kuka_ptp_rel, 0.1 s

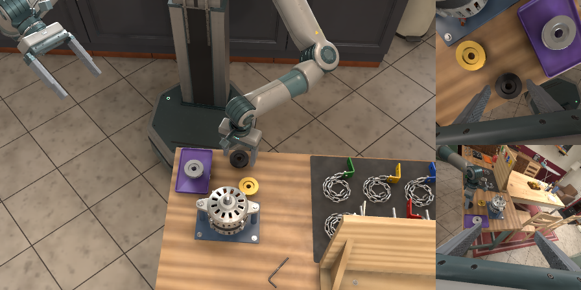R joints 53 39 -23 114 -100 81 -29, 654 -151 1262, 43 70 -56, 90 -28 34, 128. L joints 43 40 -52 98 -123 98 28, 587 281 879, -1 0 -100, -27 -96 0, 87. Torso joints 838. Camera 1385 386 2215, -53 -12 -84, -18 98 -3

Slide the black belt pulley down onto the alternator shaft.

; hold
